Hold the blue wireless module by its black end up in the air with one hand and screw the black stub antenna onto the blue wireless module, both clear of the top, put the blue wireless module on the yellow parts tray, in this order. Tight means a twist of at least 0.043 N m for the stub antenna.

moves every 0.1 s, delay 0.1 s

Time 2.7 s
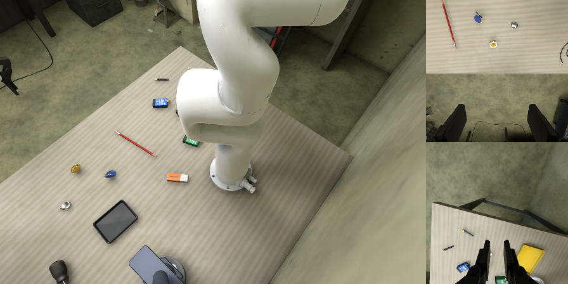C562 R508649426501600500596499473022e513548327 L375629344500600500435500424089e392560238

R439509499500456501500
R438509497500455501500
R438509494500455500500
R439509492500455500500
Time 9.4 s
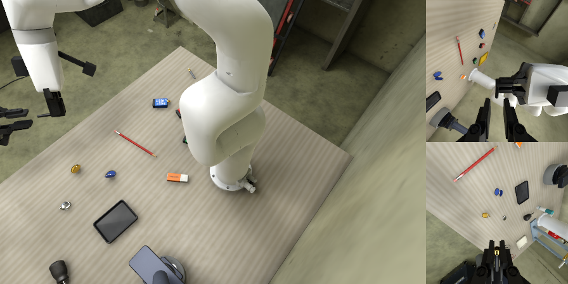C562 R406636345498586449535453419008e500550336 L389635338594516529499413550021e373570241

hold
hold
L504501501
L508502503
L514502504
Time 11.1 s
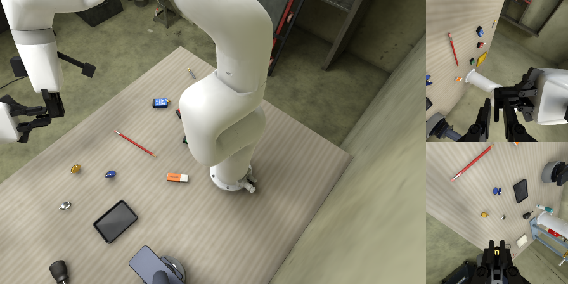C562 R406636345498586449533452419008e500550336 L398637341594515529498413550019e375569242

hold
hold
hold
hold
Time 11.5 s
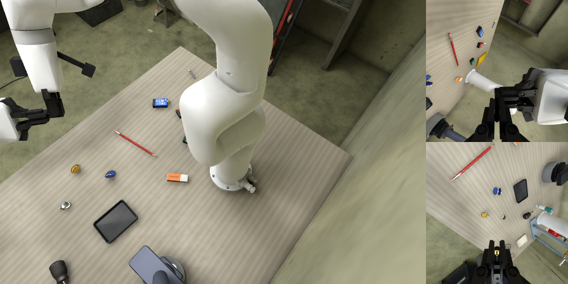C562 R406636345498586449533452419008e500550336 L398637341594515529498413550006e375569242

hold
hold
R500500500500500500511
hold
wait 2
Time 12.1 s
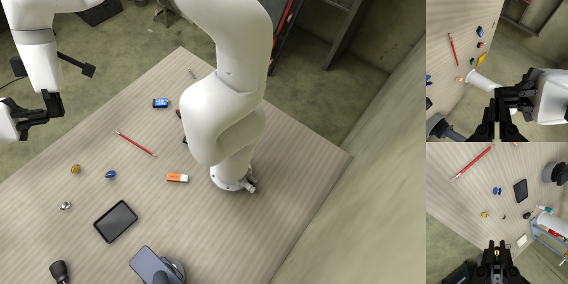C562 R406636345498586449533452419011e500550336 L398637341594515529498413550006e375569242

hold
hold
R501496503500500499527
R502490508501501499500
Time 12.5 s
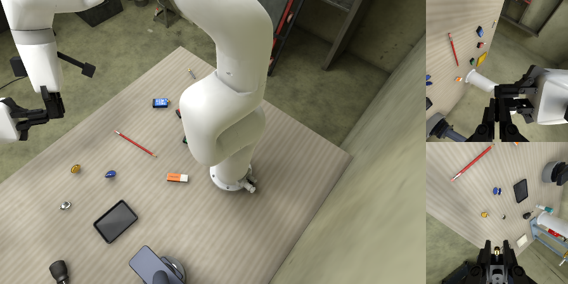C562 R406636345498586449533452419020e500550336 L398637341594515529498413550006e375569242

R504484517503502497500
R509483525504502494500
R516490532507502491500
R523504535509504488500
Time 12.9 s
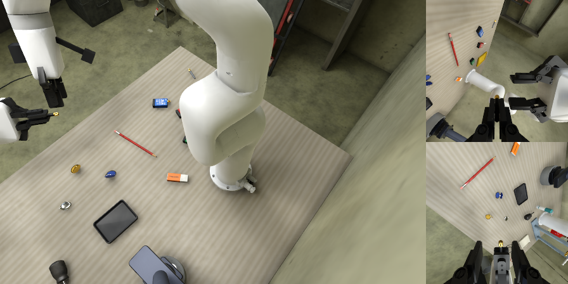C562 R409631354503589454528455415046e500550337 L398637341594515529498413550006e375569242

R529518535512504485500
R534527536514504484500
R537532537515504483500 L500500500496499498500
R537533536516504483500 L501500500489498496500
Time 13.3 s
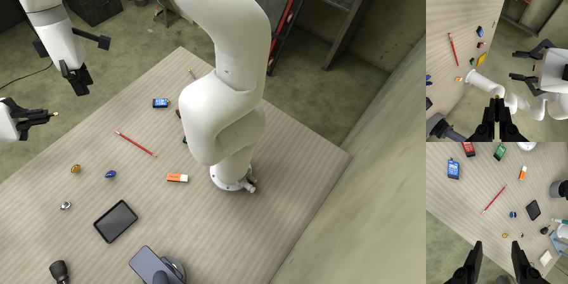C562 R420638366517593467516464408046e500550338 L398637341594515529498413550006e375569242

R538535535516503484500 L501500500479496493500
R538535534516502485500 L501500500468495490500
R537537533516501486500 L500500500461494488500
R533540528515500487500e494505514 L500500500460494487500e505500504
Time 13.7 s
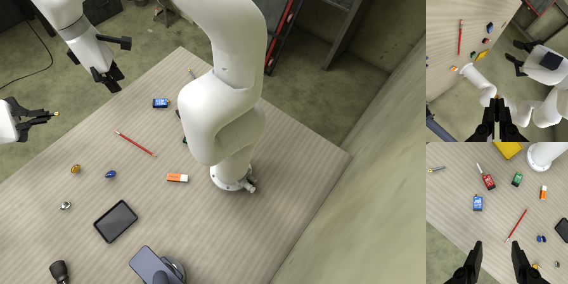C562 R436653382537592487505484401046e498552342 L398637341594515530484441579006e376568242

R528544522513499489500 L500499500466495489500
R522546515511499491500 L500499500476497492500
R515541508508499494500 L499500500486498496500
R509531504505499497500 L501501500493499498500
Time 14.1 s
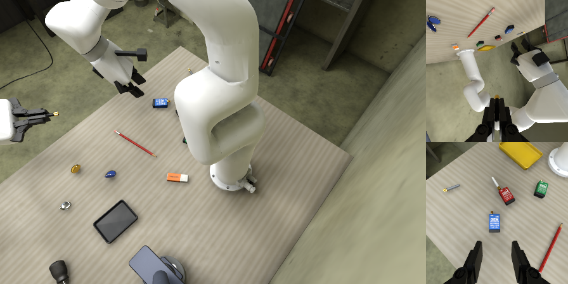C562 R445667388548588499504496400046e495554347 L398637341594515530475473593006e377568243

R504518501503499499500
R501509499 L500500500
R501504500501500500500
hold
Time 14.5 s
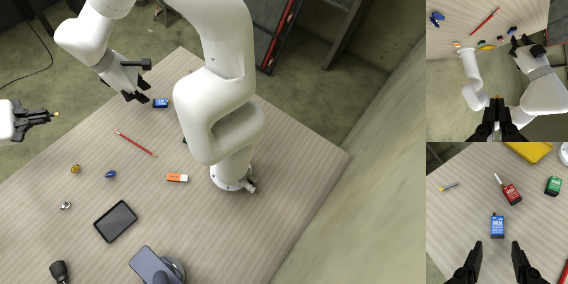C562 R446674389550587502505500400046e492556350 L398637341594515530474477594006e377568243

hold
hold
R504507500
R508514500
R512521500
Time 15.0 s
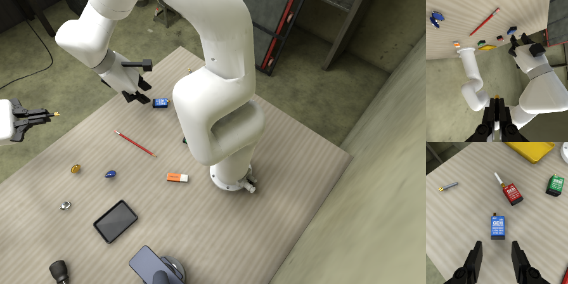C562 R447676389550587503505500400046e492556350 L398637341594515530474477594006e377568243

R512521501
R510517500
R507511500
R503506500
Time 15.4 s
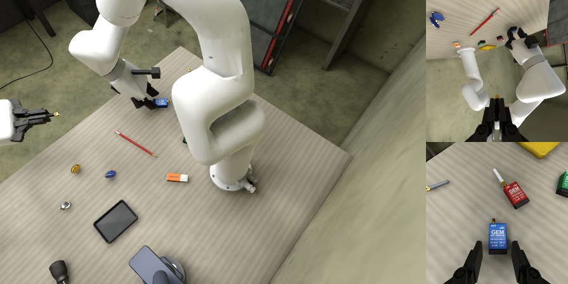C562 R452683389550586502504500400046e491557353 L398637341594515530474477594006e377568243

hold
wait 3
R500500500500500500460
R500500500500500500460
R500500500500500500460
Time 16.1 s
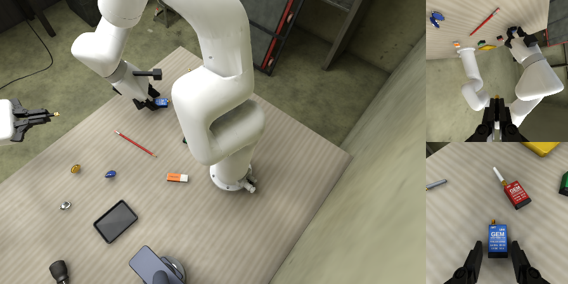C562 R452684389550587502505500400046e491557353 L398637341594515530474477594006e377568243

hold
R500500500500500500460
R500500500500500500466
hold
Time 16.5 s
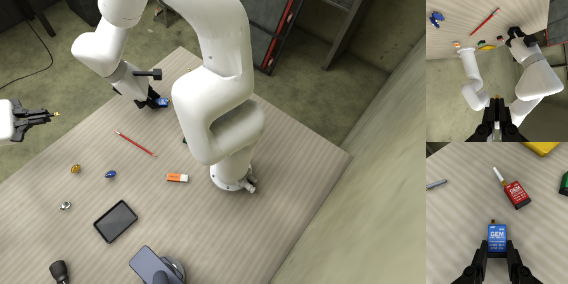C562 R452684389550587502505500400030e491557353 L398637341594515530474477594006e377568243

hold
hold
hold
R500490500498499500500
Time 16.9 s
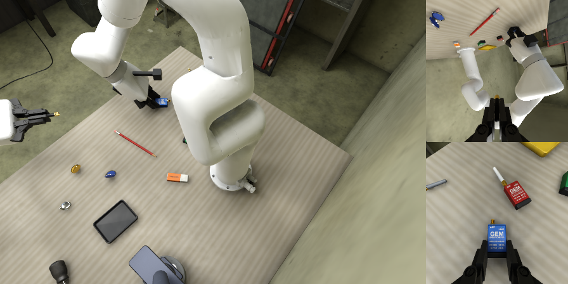C562 R452684389550587502505500400029e491557353 L398637341594515530474477594006e377568243

R501480499495497499500
R501466498490494499500
R503461493485490499500
R503463490478486500500
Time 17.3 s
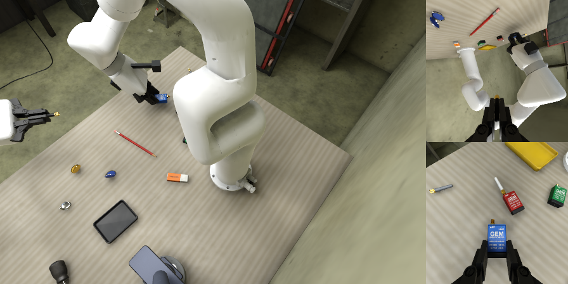C562 R453674388551586497512489401029e495554349 L398637341594515529474477594006e377568243

R505472485472483500500
R507481481466480502500
R506485479464479505500
R504488478462479509500
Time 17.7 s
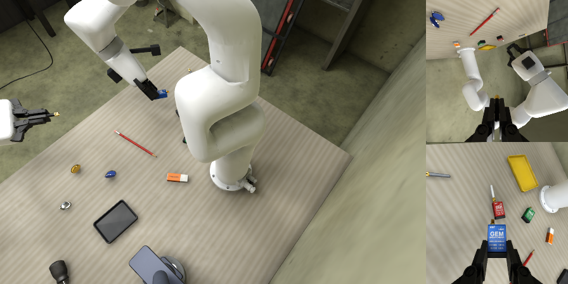C562 R455665382551583478534457417029e497553348 L398637341594515530474477594006e377568243

R502490477462480512500
R499490477463480516500e504505515
R498490477464481519500
R496490479465482522500
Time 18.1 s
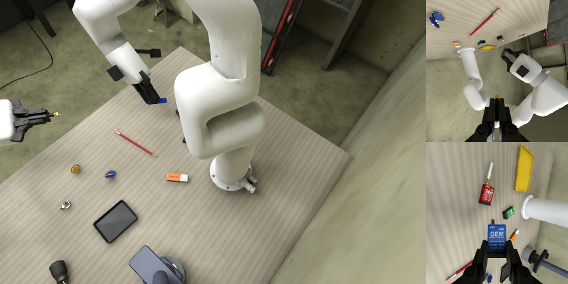C562 R455661373547575453563434458029e498554352 L398637341594515530474477594006e377568243

R493490479466484524500
R491490480468485527500
R490490482469486530500
R489491483471487532500
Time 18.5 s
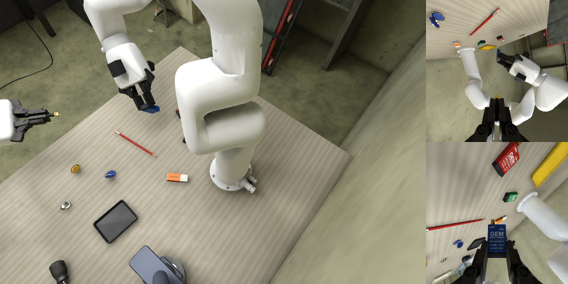C562 R452656365535562430590457506029e500556357 L398637341594515530474477594006e377568243

R487491484473489534500
R485490485475490536500e509507516
R485490488477492537500
R485490489479493538500
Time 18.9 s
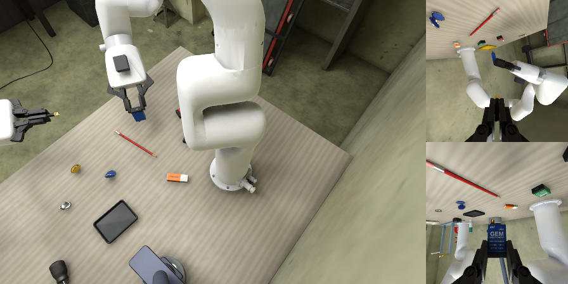C562 R447653359522550417596501526029e502558361 L398637341594515530474477594006e377568243

R484491491481495539500
R483491492483496540500
R483491494484497542500
R483491496487499542500e514511518
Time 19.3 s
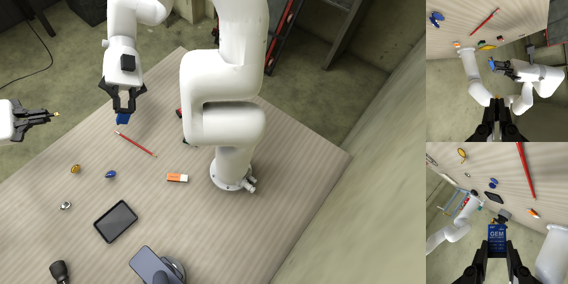C562 R441649356506536407578556526029e505561367 L398637341594515530474477594006e377568243

R482491497488500543500
R480491497491502543500
R476491496493503544500
R472491495494504542500
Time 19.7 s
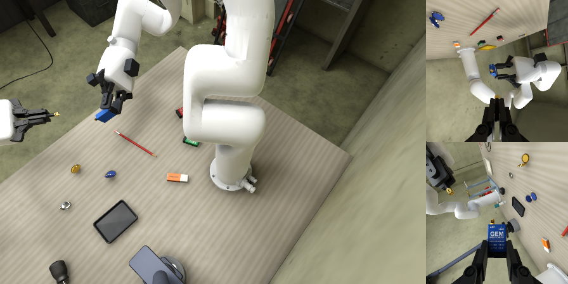C562 R432645354487518403525596515029e512566376 L398637341594515530474477594006e377568243

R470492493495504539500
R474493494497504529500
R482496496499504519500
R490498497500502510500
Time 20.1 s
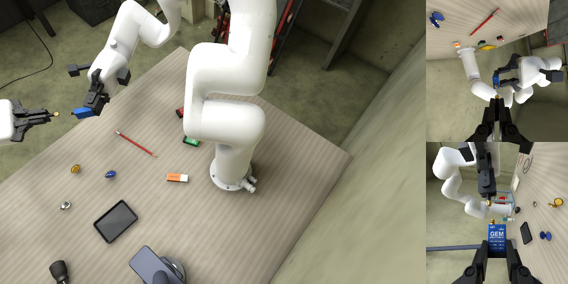C562 R423643352478507403487599510029e513572381 L398637341594515529474477594006e377568243

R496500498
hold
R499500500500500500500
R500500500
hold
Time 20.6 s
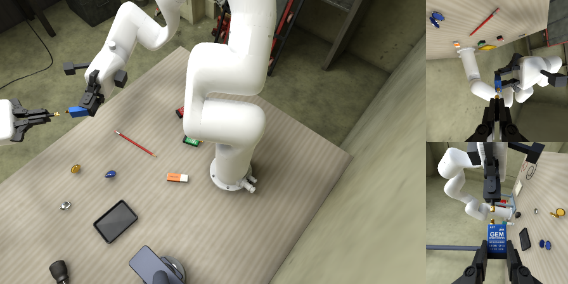C562 R421642352477505403481598510029e513573382 L398637341594515530474477594006e377568243

hold
L501500501
L502500503499500501500
L504500504
L505501504
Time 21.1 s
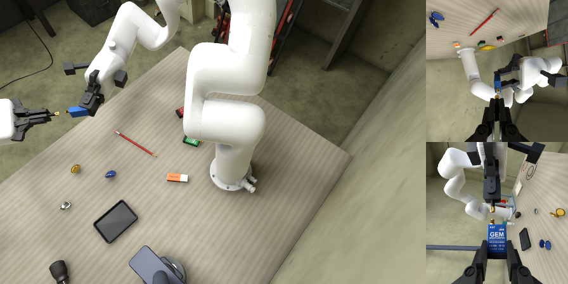C562 R421642352477505403481598510029e513573382 L399637342594516529475477594006e378568243

L504501502
L504501501
L504500501
L503500501
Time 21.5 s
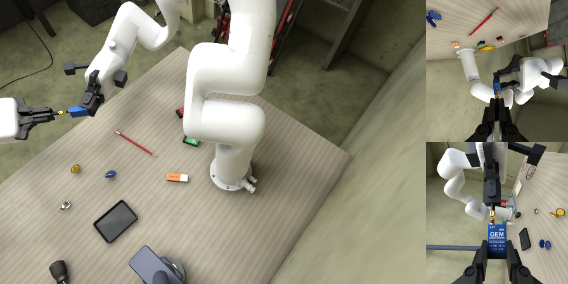C562 R421642352477505403481598510029e513573382 L401637343594516529475477594006e378568243

L503501501
hold
L502500501
L502500500
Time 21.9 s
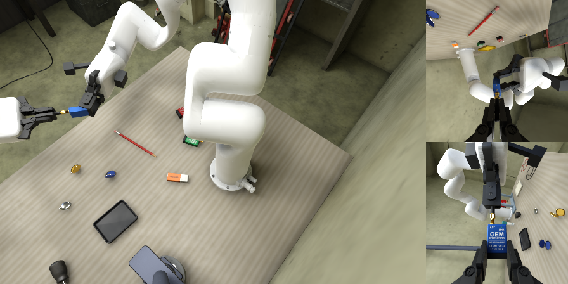C562 R421642352477505403481598510029e513573382 L402638343594516529475477594006e379568244

L502500500
hold
L501500501
hold
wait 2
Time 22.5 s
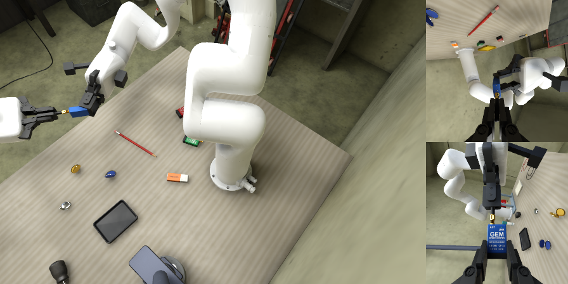C562 R421642352477505403481598510029e513573382 L402638343594516529475477594006e379568244

L501500500506501502500
L501500500513503504500
L501500500522504507500
L501500500528505508500
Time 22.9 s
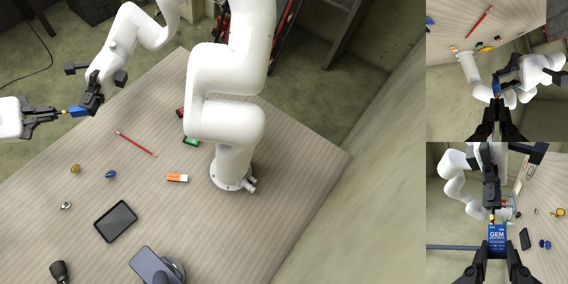C562 R421642352477505403481598510029e513573382 L402638343594516529479461590006e378568244

L501500500535505511500
L501500500540506512500
L501500500547508515500
L500500500552509516500
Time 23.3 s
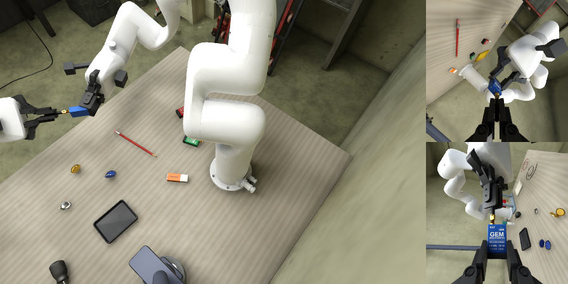C562 R421642352477505403481598510029e513573382 L402638343594516530495419558006e377568243

L501500500556509517500
L501500500556509517500
L501500501556509517500
L500500501556509517500
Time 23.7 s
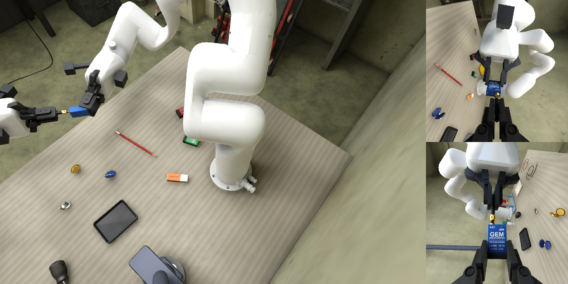C562 R421642352477505403481598510029e513573382 L402638343594515530520403485006e376569242

L500500501556509517500
L501500500556509517500
L501500500555509517500
L501500500556509517500e499501500
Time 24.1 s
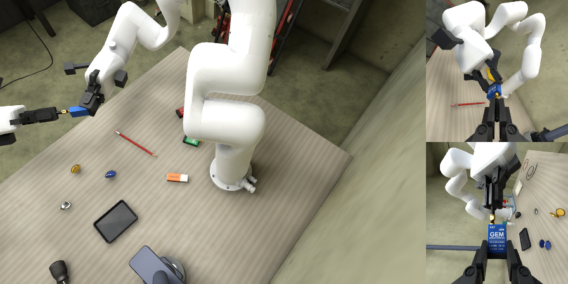C562 R421642352477505403481598510029e513573382 L402638343594515529533447421006e374570242

L501500501556509517500
L501500501556509517500
L501499501556509517500
L500499500552509516500
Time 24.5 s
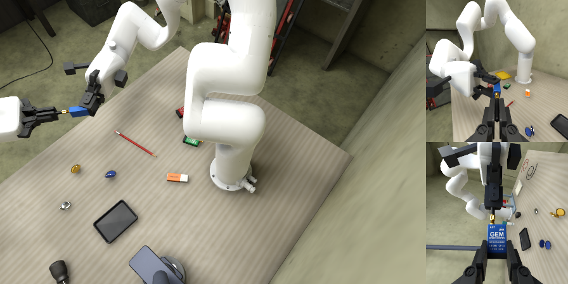C562 R421642352477505403481598510029e513573382 L402638343595515529527514405006e373570242

L499499500534506511500
L498499499515502504500
L497499499
hold
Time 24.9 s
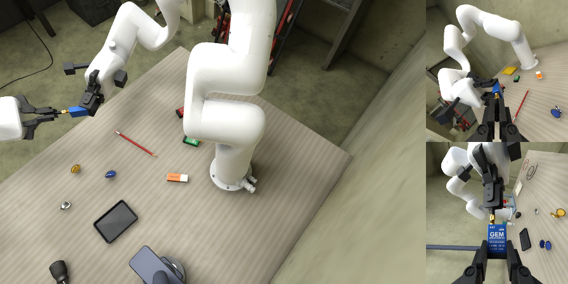C562 R421642352477505403481598510029e513573382 L402638343595515529517554417006e372570241

hold
L498500500500500500500
hold
hold
L499500500
L500500500500500500510
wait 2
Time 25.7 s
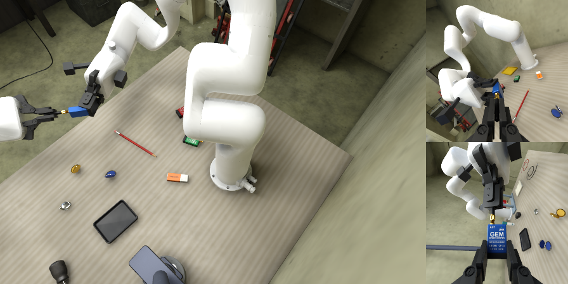C562 R421642352477505403481598510029e513573382 L402638343595514529517554417007e372570241

L500500500
L501500500496500499500
L501500500478497493500
L501500500457493487500
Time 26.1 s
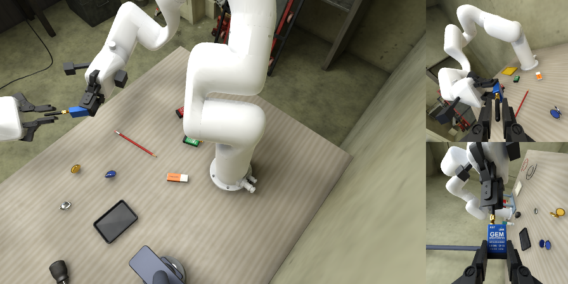C562 R421642352477505403481598510029e513573382 L402638343595514528519544412016e372570241

L500501500445491484500
L500500501442491483500
L501500501442491482500
L501500500441491482500
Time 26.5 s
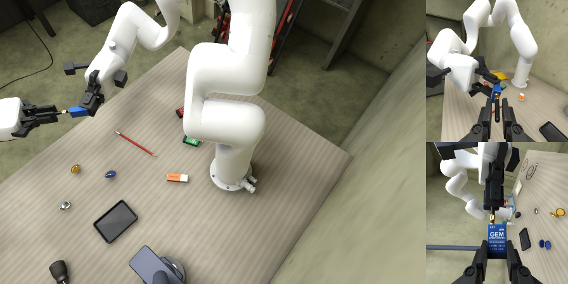C562 R421642352477505403481598510029e513573382 L402638343595515529532467411016e374570242

L501500500441491482500
L501500500442491482500
L501500500442491482500
L500500500442491482500
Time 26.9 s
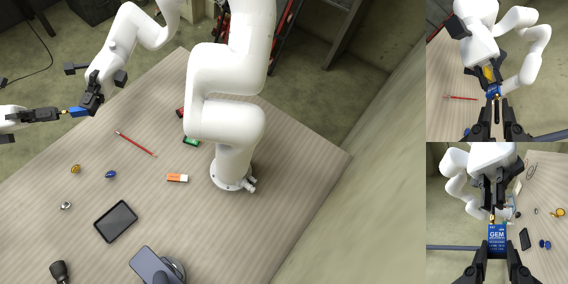C562 R421642352477505403481598510029e513573382 L402638343595515528526412460016e375570242

L500501500442491482500
L501500501441491482500
L501500500441491482500e507499504
L500500500442491482500
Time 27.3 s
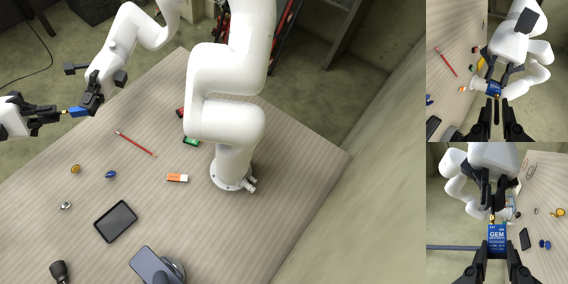C562 R421642352477505403481598510029e513573382 L403638343595515528503408538016e376570243

L500500500443491483500
L501500500442491482500
L501499500442491482500
L501500500442491482500
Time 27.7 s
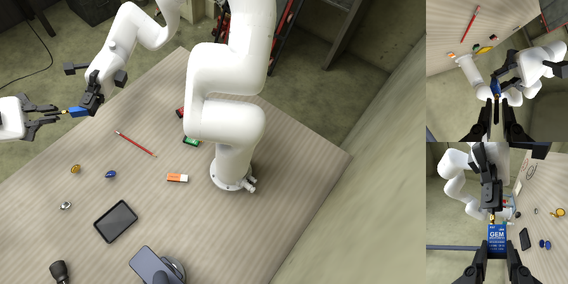C562 R421642352477505403481598510029e513573382 L403638343595515529475474593016e378569244

L501500501442492482500
L500500501441491482500
L500500500441491482500
L501500500441491482500
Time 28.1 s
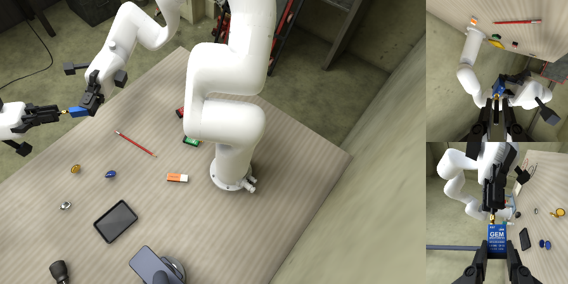C562 R421642352477505403481598510029e513573382 L403638343595515529468545583016e379569245

L501500500442491482500
L500501500442491482500
L501500500441491482500
L500500500441491482500
